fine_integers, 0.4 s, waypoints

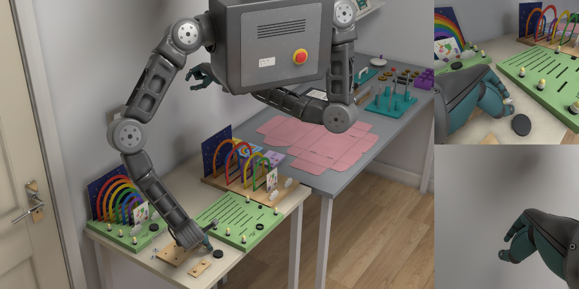R 377 131 403, 51 60 -61, 62 24 75, 11, tips 15 29 124, 15 65 126, 6 44 74, -10 40 66. L -67 238 15, 7 -49 -87, -99 -15 0, 9, tips 15 -30 124, 16 -64 126, 6 -44 74, -10 -40 66. Base. Camera -1454 685 1244, 82 -29 -50, -35 -94 -3
37726,13125,40313,13113,23356,12905,1083,1503,2873,12447,1532,6527,12576,619,4386,7391,-994,4023,6576,-6714,23765,1477,20796,-17941,5489,897,1513,-3011,12426,1562,-6439,12567,615,-4378,7429,-984,-3997,6574,0,0,0

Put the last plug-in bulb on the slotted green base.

37775,13119,40323,13109,23356,12907,1119,1490,2885,12446,1517,6511,12570,609,4393,7409,-992,4054,6499,-6721,23776,1465,20802,-17952,5486,203,1546,-3424,12424,1569,-5833,12565,609,-4344,7409,-986,-4007,6547,-3,8,-4
